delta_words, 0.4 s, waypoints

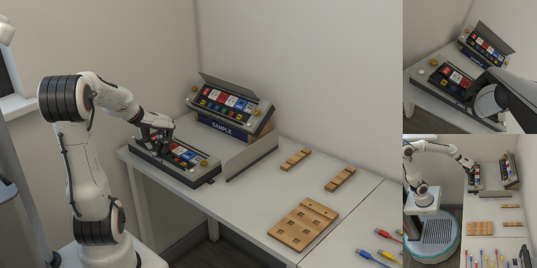R -221 853 1315, 0 100 -1, 75 0 66, 2, tips 20 54 177, 34 76 179, 9 77 178, -15 61 80, -31 60 73. Base. Camera 929, -4 52 85, 100 8 0

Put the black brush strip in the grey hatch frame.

R down 1 tipaway 0 open 15t501492500i499512500m500509500r500500504l501497503 B500500500
